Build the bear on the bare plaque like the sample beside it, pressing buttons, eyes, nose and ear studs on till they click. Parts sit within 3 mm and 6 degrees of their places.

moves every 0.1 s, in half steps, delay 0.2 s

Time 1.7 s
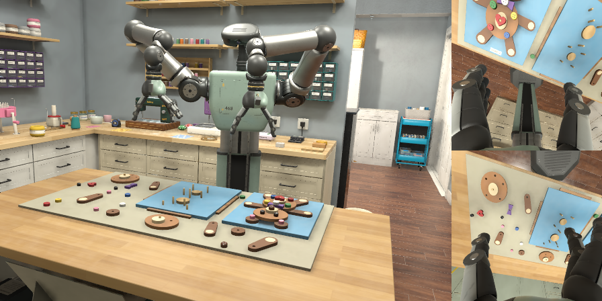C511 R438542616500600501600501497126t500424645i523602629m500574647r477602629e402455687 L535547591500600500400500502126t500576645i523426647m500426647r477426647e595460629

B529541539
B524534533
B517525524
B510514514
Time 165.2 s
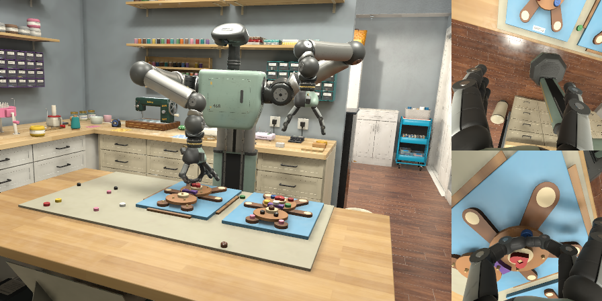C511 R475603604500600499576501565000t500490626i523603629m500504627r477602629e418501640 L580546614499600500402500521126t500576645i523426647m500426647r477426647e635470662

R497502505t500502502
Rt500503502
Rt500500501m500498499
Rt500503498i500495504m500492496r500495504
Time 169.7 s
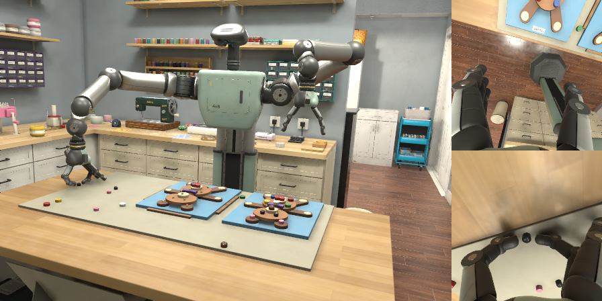C511 R360612616500600500560500580025t500478629i523603629m500521631r477603629e374508682 L579546614500600500402500521126t500576645i523426647m500426647r477426647e635470662

hold
hold
Rt500503500m500499500
Rt500506500m500495500
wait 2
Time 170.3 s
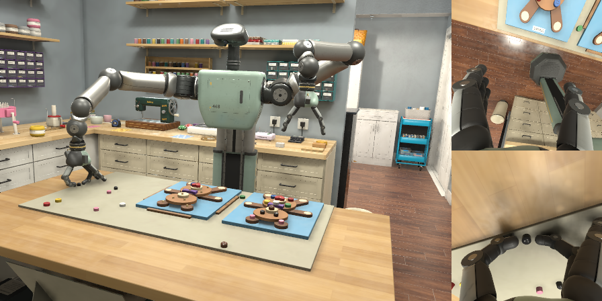C511 R360613616500600500560500580024t500479629i523603629m500521630r477603629e374508681 L580546614500600500402500521126t500576645i523426647m500426647r477426647e635470662

Rm500496500
Rt500502501m500496501
Rt500503500m500496500
Rt500503500m500495500
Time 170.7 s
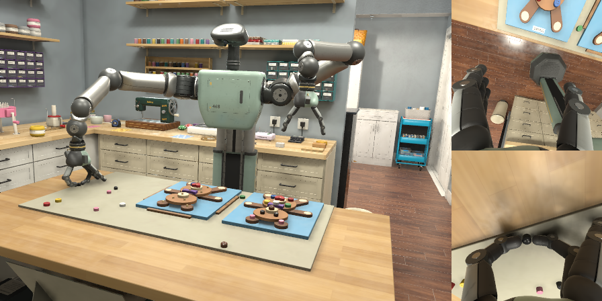C511 R360613616500600500560500580015t500483629i523603629m500516630r477603629e374508681 L579546614500600500402500521126t500576645i523426647m500426647r477426647e635470662

Rt500500499m500498499
Rt500503497i500497502m500493496r500498502
Rt500507496i500494505m500488493r500494505
Rt500508495i500494505m500486492r500492506
R500496502t500509496i500494505m500487493r500493506
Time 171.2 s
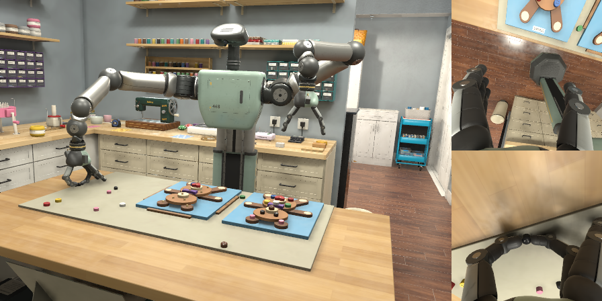C511 R360613616500600500560500580012t500484629i523602630m500513630r477602629e374508681 L580546614500600500402500521126t500576645i523426647m500426647r477426647e635470662

R500480502i500494505r500494505
R506460497i500494505r500494505
R526444488498496500500i500494505r500494505
R555438475498492500500i500493505r500494504
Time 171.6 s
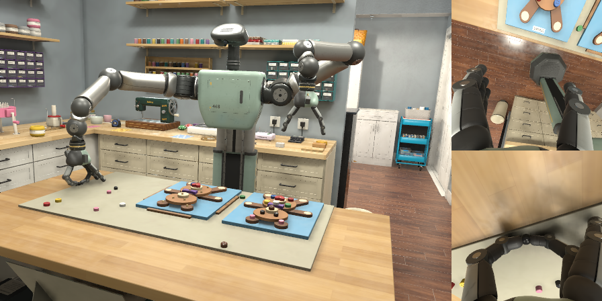C511 R360611616500600500560499580010t500485628i523596635m500512630r477596635e373507682 L579546614500600500402500521126t500576645i523426647m500426647r477426647e635470662

R585454460500484500500
R603476449500474500500r500497502
R612490442500470500500i500497502r500496502
R611496444500468500500
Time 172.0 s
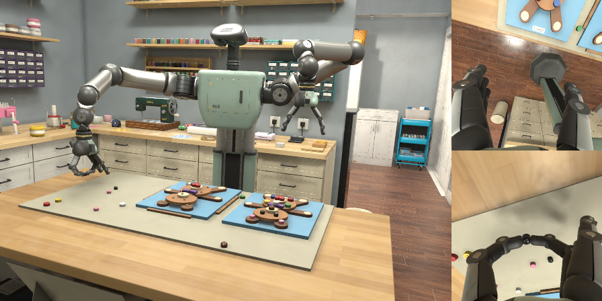C511 R371601610500600499554500584010t500485628i523590639m500512630r477589640e375503680 L579546614500600500402500521126t500576645i523426647m500426647r477426647e635470662

R613498446500464500500
R611498446500462500500r500496502
R611498444500460500500r500495502
R611498444500460500500e572494428
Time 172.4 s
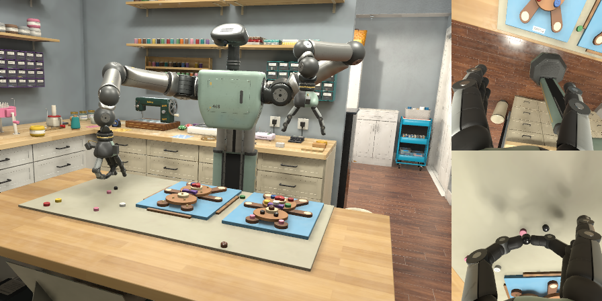C511 R395600598500600500532500595010t500485628i523587641m500512630r477585642e384501666 L579547614500600500402500521126t500576645i523426647m500426647r477426647e635470662

R609498445500462500500r500496502e577492433
R609496447498462500500r500497502e585496434
R611498446498462500500
R609498447500464500500
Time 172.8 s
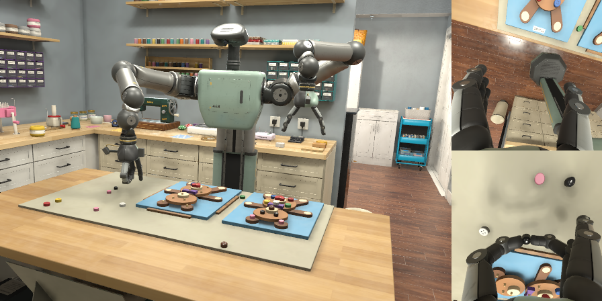C511 R419600585500600500503500600010t500485628i523587641m500512630r477580644e399500651 L580547614500600500402500521126t500576645i523426647m500426647r477426647e635470662

R605500447500466500500
R598500450498472498500
R585502458498478498500
R568506467500484500500
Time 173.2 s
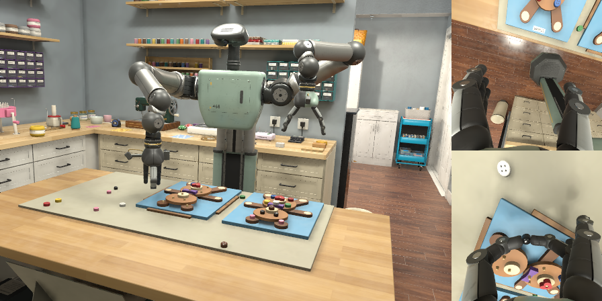C511 R444600573500600501475499597010t500485628i523587641m500512630r477578645e420501639 L580547614500600500402500521126t500576645i523426647m500426647r477426647e635470662

R545512479500488500500
R525514490498492500500
R508510499
R498504502
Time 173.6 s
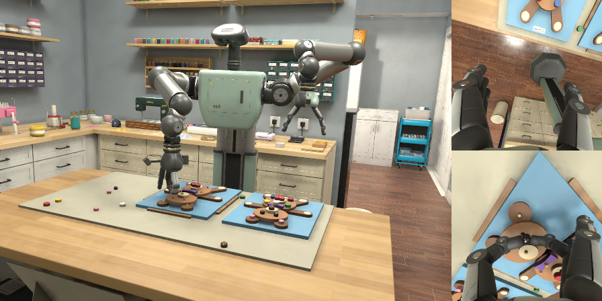C511 R460601565500600501462499592010t500485628i523587641m500512630r477578645e438505633 L580547614500600500402500521126t500576645i523426647m500426647r477426647e635470662

hold
hold
hold
hold
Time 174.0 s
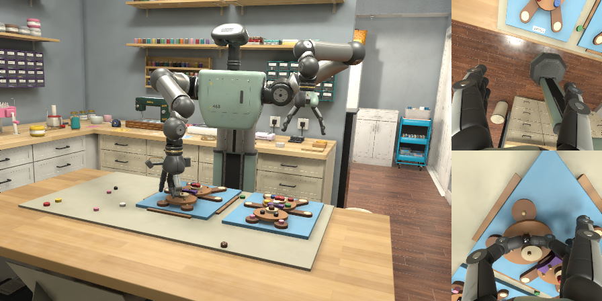C511 R461603564500600500461500592010t500485628i523587641m500512630r477578645e440506633 L580546614500600500402500521126t500576645i523426647m500426647r477426647e635470662

hold
R497498505
hold
hold
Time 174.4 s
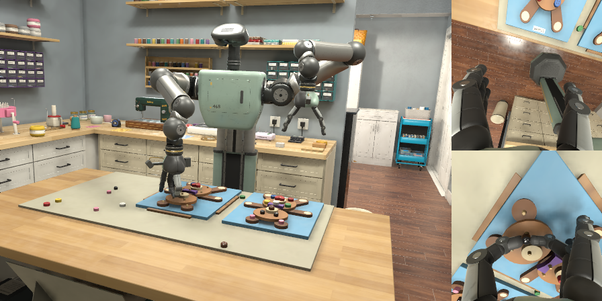C511 R461603564500600500461500592010t500485628i523587641m500512630r477578645e440506633 L580547614500600500402500521126t500576645i523426647m500426647r477426647e635470662

hold
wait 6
R499500504
hold
R499502504
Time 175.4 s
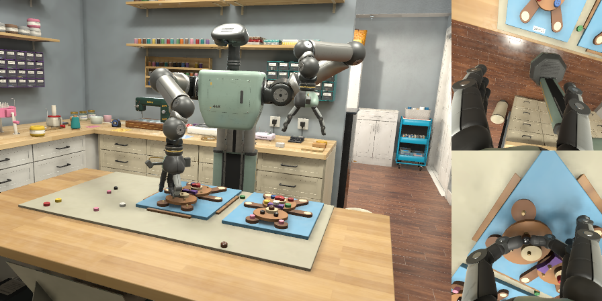C511 R461603564500600500461500592010t500485628i523587641m500512630r477578645e440506633 L580547614500600500402500521126t500576645i523426647m500426647r477426647e635470662

R498502502
R498504502
R499504504
R499506504
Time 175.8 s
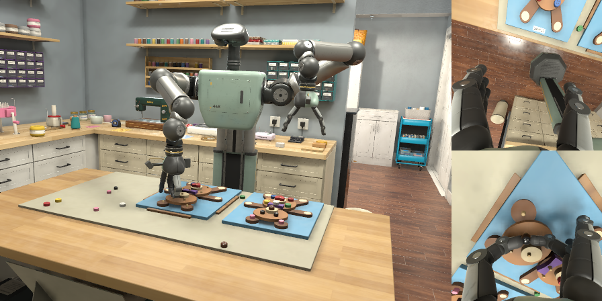C511 R461604564500600500461500592010t500485628i523587641m500512630r477578645e440507633 L580547614500600500402500521126t500576645i523426647m500426647r477426647e635470662

hold
hold
R499500504
hold
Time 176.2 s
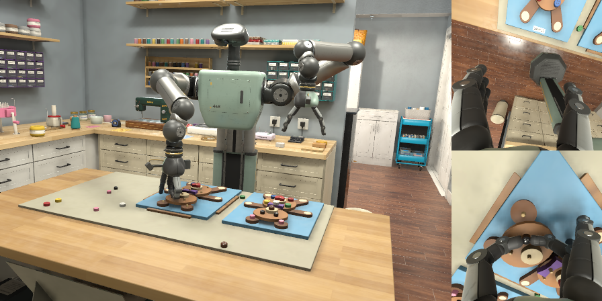C511 R461605564500600500461500592010t500485628i523587641m500512630r477578645e440507633 L580547614500600500402500521126t500576645i523426647m500426647r477426647e635470662

hold
Rt500505497m500492496
Rt500501500m500499500
Rt500499500m500501500
hold
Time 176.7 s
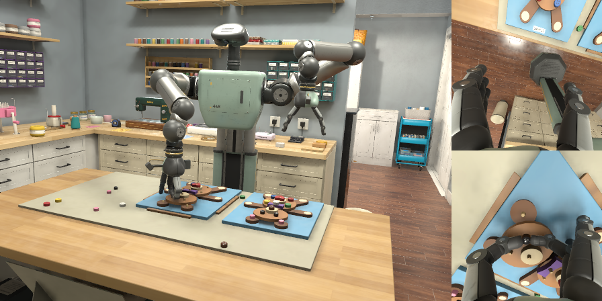C511 R461605564500600500461500592010t500485628i523587641m500513630r477578645e440507633 L580547614500600500402500521126t500576645i523426647m500426647r477426647e635470662

Rt500499500m500501500
Rt500499500
Rt500495500m500504500
Rt500495500m500505500
Rt500495500m500504500
